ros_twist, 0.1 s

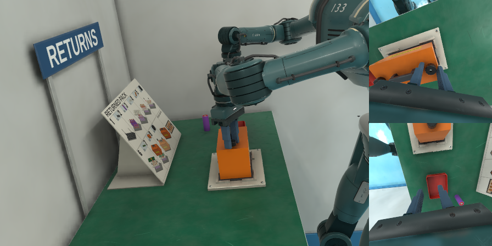R 391 -312 191, 0 0 -100, 99 11 0, 37. L 414 -22 130, 0 -1 -100, 51 86 -1, 33. Base. Camera 366 1053 593, 16 -93 -34, -98 -11 -15

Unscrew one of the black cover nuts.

right_twist: {linear: {x: 0.000, y: 0.000, z: 0.000}, angular: {x: 0.00, y: 0.00, z: 0.00}}
right_gripper: {position: 0.037}
left_twist: {linear: {x: 0.000, y: 0.000, z: 0.000}, angular: {x: 0.00, y: 0.00, z: -1.18}}
left_gripper: {position: 0.033}
cmd_vel: {linear: {x: 0.000, y: 0.000}, angular: {z: 0.00}}
